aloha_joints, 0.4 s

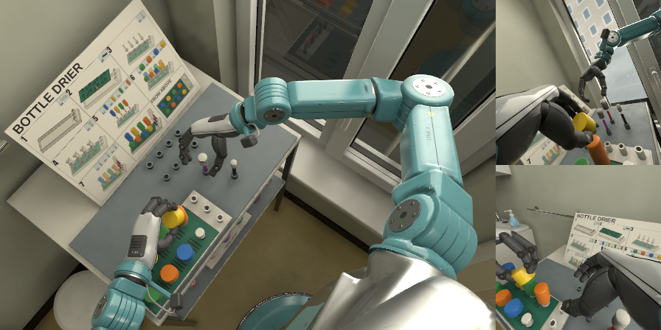R joints 31 66 -34 114 77 -44 40, 471 -229 183, -8 60 -80, 100 9 -3, 49, tips 15 15 124, 21 79 126, 4 79 125. L joints 71 27 -91 101 32 -14 55, 454 -101 179, 1 -60 -80, -56 66 -50, 32, tips 15 -21 124, 22 -68 126, 4 -68 125. Torso joints 317. Base. Camera 216 -3 1035, 18 -31 -93, -85 -53 1
[1.245, 0.471, -1.594, 1.770, 0.564, -0.246, 0.960, 0.33, 0.015, -0.021, 0.124, 0.022, -0.068, 0.126, 0.004, -0.068, 0.125, 0.544, 1.145, -0.592, 1.992, 1.336, -0.772, 0.698, 0.51, 0.015, 0.015, 0.124, 0.021, 0.079, 0.126, 0.004, 0.079, 0.125, 0.317, 0.000, 0.000, 0.000]

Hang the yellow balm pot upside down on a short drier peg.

[1.329, 0.321, -1.658, 1.834, 0.600, -0.668, 0.979, 0.18, 0.015, -0.028, 0.123, 0.021, -0.063, 0.125, 0.005, -0.066, 0.125, 0.535, 1.258, -0.619, 2.104, 1.153, -0.849, 0.664, 0.51, 0.015, 0.015, 0.124, 0.021, 0.079, 0.126, 0.004, 0.079, 0.125, 0.317, 0.000, 0.000, 0.000]
